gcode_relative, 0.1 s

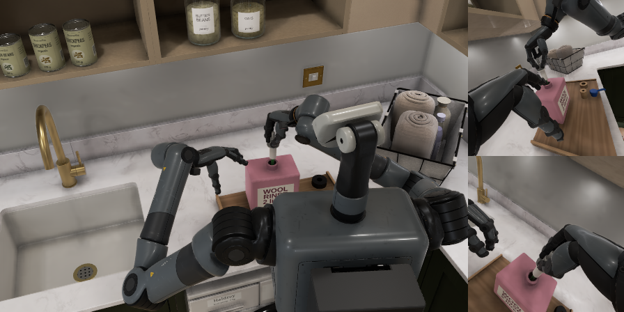R 583 93 1187, 5 25 -97, 90 40 15, 7, tips 19 33 123, 24 53 124, 6 59 124, -14 43 56. L 470 228 1149, 0 -45 -89, -69 65 -33, 96, tips 17 13 122, 29 -106 123, 6 -107 125, -18 -107 121. Camera -619 228 2108, 78 -1 -63, -4 -100 -3

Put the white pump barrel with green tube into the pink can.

T1 G91 G1 X-0.4 Y0.1 Z-0.1 A0.0 B0.0 C0.0 S0.0
T1 M100 (thumb) 1.0 0.9 -0.1
T1 M100 (index) 0.0 -1.0 0.1
